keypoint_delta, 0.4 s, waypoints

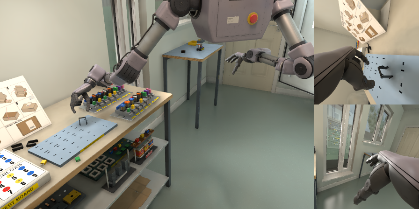R 450 444 1433, -49 81 33, -8 -42 91, 96, tips 15 -12 123, 26 105 124, 5 106 125, -16 106 122, -40 102 103. L -415 550 1090, 14 82 -56, 92 10 38, 32, tips 15 -14 124, 23 -78 125, 5 -44 74, -11 -40 66, -27 -38 59. Base. Camera 655, -1 44 90, 100 3 0

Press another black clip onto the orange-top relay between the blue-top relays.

R500500500i500500500r500500500 L497547500495500499503500502t500499500i500500500m500500500r500500499l500500500 B500500500
